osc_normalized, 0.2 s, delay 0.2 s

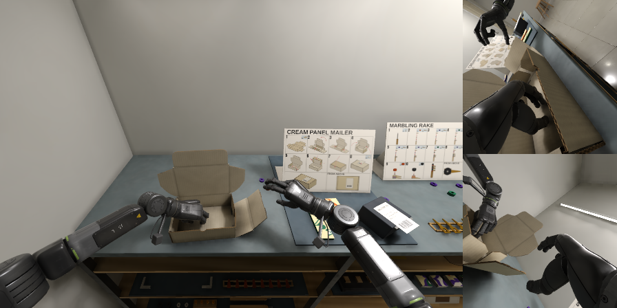R 531 -156 153, 62 54 -56, 20 58 79, 73, tips 15 5 124, 24 91 125, 6 95 125, -10 40 66, -21 39 59. L 508 141 20, 35 -2 -94, -9 99 -5, 25, tips 15 -27 124, 24 -67 125, 6 -66 125, -10 -40 66, -22 -39 60. Base. Head 0 35. Camera 77 1 651, 82 0 -57, 0 -100 0

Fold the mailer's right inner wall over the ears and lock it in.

[0.013, -0.006, -0.050, 0.023, -0.012, 0.001, -0.14, 0.000, 0.014, -0.001, 0.000, -0.012, 0.000, 0.000, 0.000, 0.000, 0.000, 0.000, 0.000, 0.000, 0.000, 0.000, 0.000, 0.000, 0.000, 0.000, 0.000, 0.000, 0.29, 0.000, 0.000, 0.000, 0.000, 0.000, 0.000, 0.000, 0.000, 0.000, 0.000, 0.000, 0.000, 0.000, 0.000, 0.000, 0.000, 0.000, 0.000, 0.000, 0.000]
